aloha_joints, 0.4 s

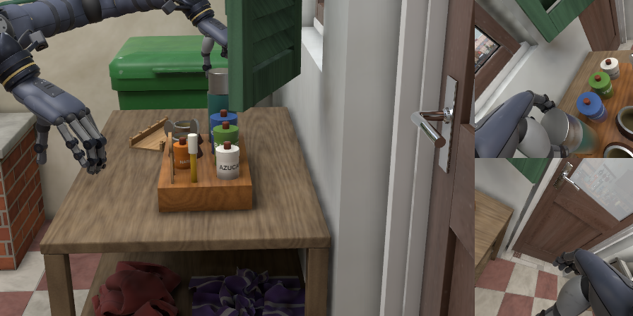R joints 107 57 -93 124 70 -80 69, 499 -200 960, 0 0 -100, 100 -1 0, 87, tips 16 -4 124, 21 97 125, 4 98 125, -12 98 121, -28 98 106. L joints 107 77 -96 95 90 -63 6, 555 429 954, 0 1 -100, -98 22 0, 56, tips 15 -10 124, 24 -82 125, 6 -81 125, -10 -43 56, -22 -41 51. Torso joints 570. Base. Camera 1026 -1064 1321, -26 90 -35, 96 28 -1
[1.864, 1.342, -1.683, 1.660, 1.574, -1.096, 0.111, 0.59, 0.015, -0.010, 0.124, 0.024, -0.082, 0.125, 0.006, -0.081, 0.125, -0.010, -0.043, 0.056, -0.022, -0.041, 0.051, 1.864, 0.999, -1.617, 2.164, 1.217, -1.398, 1.208, 0.90, 0.016, -0.004, 0.124, 0.021, 0.097, 0.125, 0.004, 0.098, 0.125, -0.012, 0.098, 0.121, -0.028, 0.098, 0.106, 0.570, 0.000, 0.000, 0.000]

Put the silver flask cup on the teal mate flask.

[1.838, 1.344, -1.694, 1.660, 1.568, -1.065, 0.110, 0.43, 0.019, -0.057, 0.110, 0.022, -0.057, 0.120, 0.005, -0.058, 0.118, -0.010, -0.042, 0.057, -0.022, -0.041, 0.050, 1.863, 0.992, -1.618, 2.156, 1.217, -1.398, 1.207, 0.90, 0.015, -0.005, 0.125, 0.021, 0.097, 0.125, 0.004, 0.099, 0.125, -0.012, 0.098, 0.121, -0.028, 0.098, 0.105, 0.570, 0.000, 0.000, 0.000]
